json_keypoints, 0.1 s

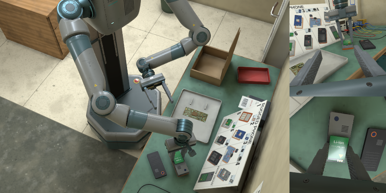R 730 -212 37, -2 -5 -100, -41 -91 6, 43. L 497 -79 90, 94 -34 -6, -34 -94 0, 80. Camera 1106 -685 1428, -44 35 -83, 67 74 -4
{"right": {"points": [732.5, -205.4, 156.4, 742.5, -183.1, 34.8, 716.8, -240.1, 38.4]}, "left": {"points": [384.3, -37.9, 97.0, 480.0, -125.8, 90.4, 514.0, -31.4, 90.1]}}

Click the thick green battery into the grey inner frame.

{"right": {"points": [732.1, -204.5, 153.3, 739.9, -186.7, 32.0, 718.3, -234.6, 35.0]}, "left": {"points": [384.2, -38.1, 97.0, 479.9, -126.0, 90.3, 514.0, -31.6, 90.1]}}
